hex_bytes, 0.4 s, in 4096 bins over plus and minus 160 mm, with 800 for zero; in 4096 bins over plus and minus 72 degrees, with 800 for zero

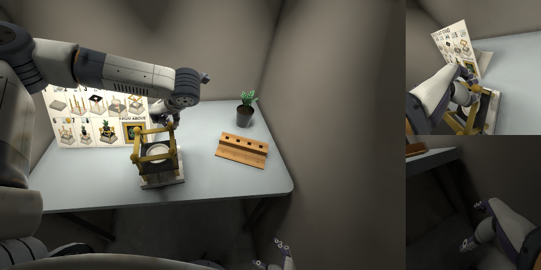R 237 757 88, -40 70 59, 83 0 56, 96, tips 15 -12 123, 21 106 124, 4 106 125, -13 107 122, -28 104 102. L -116 420 423, 0 100 0, 80 0 -60, 21, tips 15 -28 124, 24 -64 126, 6 -65 125, -10 -40 66, -22 -39 59. Base. Camera 1429, 0 75 66, 100 0 0

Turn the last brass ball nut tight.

8008008008008008000008008008008008008008008008008008008008008008008027F58087F9807B65FC081B6E979B7E68927CD7F38747C38017FF7DD8087F37E9800800800
